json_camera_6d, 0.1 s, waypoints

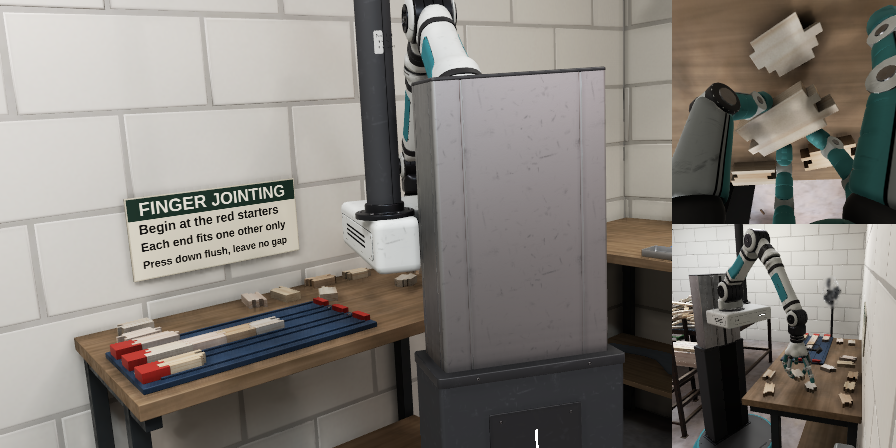R 216 98 1658, 8 99 15, 92 -2 -39, 47, tips 0 -31 147, 99 -33 139, 18 26 146, -18 26 147, -101 -33 139. Base. Camera 439, -7 -99 -15
{"arm": {"position": [0.216, 0.098, 1.658], "rotation": [0.378, -0.170, 0.910, 0.922, -0.015, -0.386], "gripper": 0.047, "thumb": [0.000, -0.031, 0.147], "index": [0.099, -0.033, 0.139], "middle": [0.018, 0.026, 0.146], "ring": [-0.018, 0.026, 0.147], "little": [-0.101, -0.033, 0.139]}, "base": [0.000, 0.000, 0.000]}

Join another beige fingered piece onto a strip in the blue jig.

{"arm": {"position": [0.195, 0.102, 1.641], "rotation": [0.209, -0.161, 0.965, 0.975, -0.044, -0.218], "gripper": 0.033, "thumb": [0.000, -0.025, 0.145], "index": [0.099, -0.033, 0.139], "middle": [0.017, 0.023, 0.145], "ring": [-0.017, 0.021, 0.145], "little": [-0.101, -0.032, 0.139]}, "base": [0.000, 0.000, 0.000]}
